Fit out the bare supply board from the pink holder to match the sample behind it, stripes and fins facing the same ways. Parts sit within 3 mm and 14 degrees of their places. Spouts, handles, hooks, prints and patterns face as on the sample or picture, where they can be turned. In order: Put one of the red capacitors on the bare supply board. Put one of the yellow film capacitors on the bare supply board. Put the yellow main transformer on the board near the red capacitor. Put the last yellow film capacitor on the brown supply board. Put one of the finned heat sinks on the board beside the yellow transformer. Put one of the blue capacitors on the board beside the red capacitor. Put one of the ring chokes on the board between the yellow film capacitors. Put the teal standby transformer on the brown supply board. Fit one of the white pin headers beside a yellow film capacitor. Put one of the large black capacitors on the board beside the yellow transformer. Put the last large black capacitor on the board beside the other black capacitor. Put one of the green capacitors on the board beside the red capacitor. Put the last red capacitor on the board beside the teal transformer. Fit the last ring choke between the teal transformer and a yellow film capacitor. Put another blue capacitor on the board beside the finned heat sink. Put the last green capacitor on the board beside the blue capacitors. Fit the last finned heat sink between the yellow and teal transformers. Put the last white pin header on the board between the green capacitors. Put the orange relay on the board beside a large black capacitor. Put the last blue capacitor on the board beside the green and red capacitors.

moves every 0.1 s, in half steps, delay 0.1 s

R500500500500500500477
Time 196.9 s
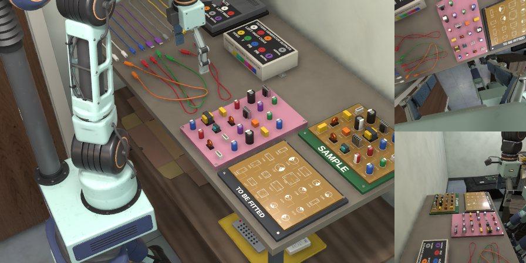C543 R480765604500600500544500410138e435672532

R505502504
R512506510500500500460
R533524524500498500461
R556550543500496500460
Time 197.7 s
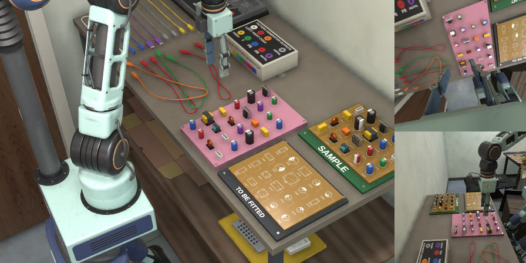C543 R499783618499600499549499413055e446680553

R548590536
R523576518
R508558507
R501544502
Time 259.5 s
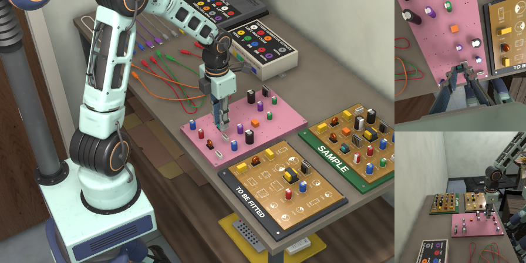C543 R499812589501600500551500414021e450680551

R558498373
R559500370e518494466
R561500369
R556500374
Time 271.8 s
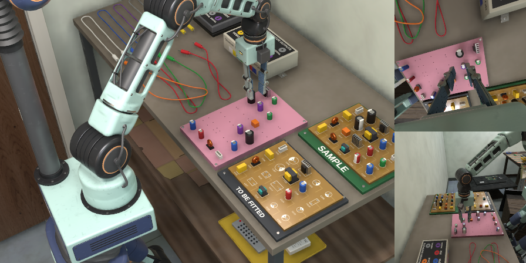C543 R523809623500600499586500551031e473698564

R493508522
R500512504
R500512500
R500510500
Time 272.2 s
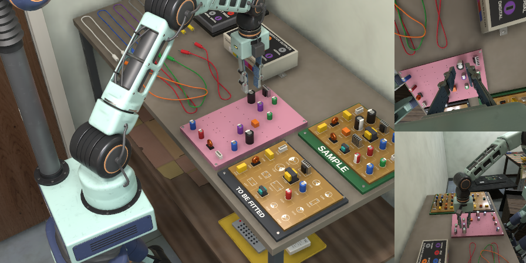C543 R521811630500600499586500551031e473701568

hold
hold
hold
R500514500
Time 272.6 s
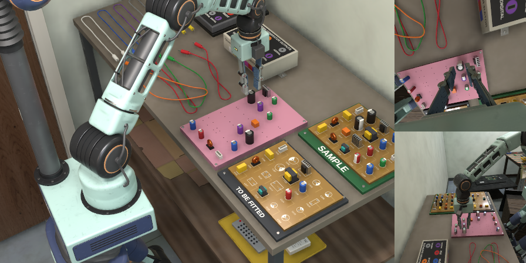C543 R521812630500600500586500551031e474702568

R500526500
R501532502
R500528500
R500522500
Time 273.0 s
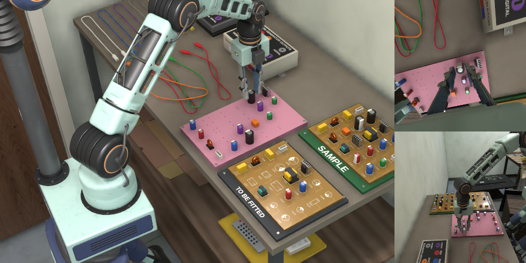C543 R521818630500600500586500551031e475703570

R500514500
hold
hold
R500500500500500500485
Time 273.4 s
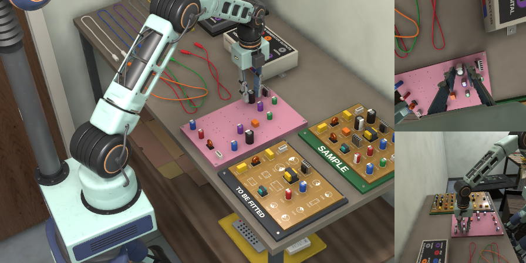C543 R521820630500600500586500551031e475705570

hold
hold
hold
hold
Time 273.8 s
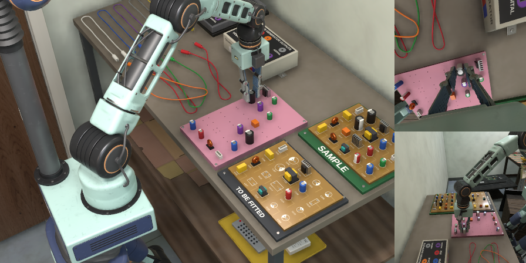C543 R521820630500600500586500551024e475705570

hold
R500500500500500500490
hold
hold
hold
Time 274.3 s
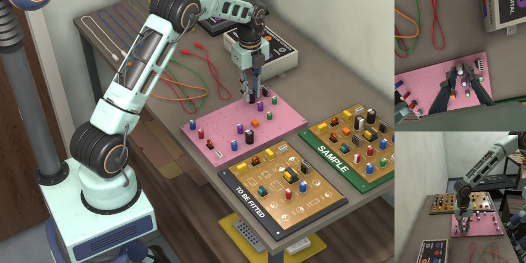C543 R521820630500600500586500551024e475705570

hold
R502488499
R501472497500502500500e488486495
R503458489500514500500e484476490
R504454478500528500500e482470482
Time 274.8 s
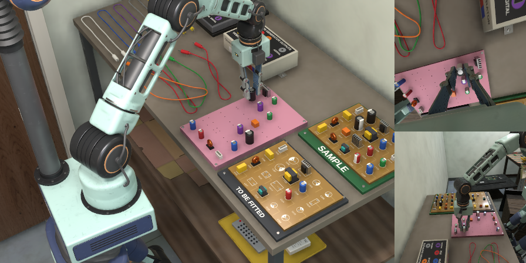C543 R521816629500600500587500550024e474704570

R509464457500554500500
R513480437500578500500
R515490425498594501500
R518496421498600501500
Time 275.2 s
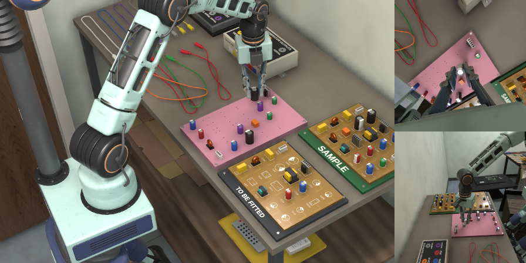C543 R523810619501600500600499506024e470697565

R519500418498604501500
R518502417498604501500
R518500417498604501500
R518500417500604500500
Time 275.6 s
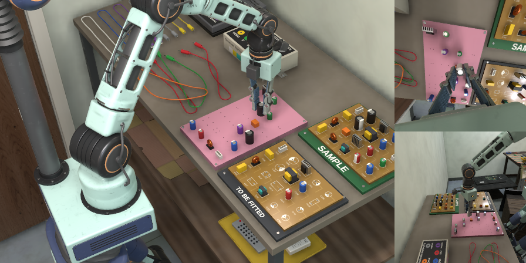C543 R527810601500600500575500434024e467691561

R519500418500604500500e485488492
R519500418498604501500
R517500419497604499500
R518500417497604499500
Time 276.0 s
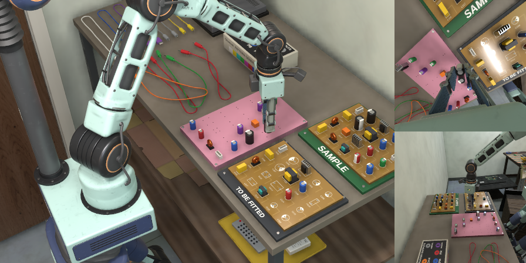C543 R531809583500600501506501400024e464689558

R518500417498604501500
R517500419498602501500
R514502427497592499500
R512502440497576499500
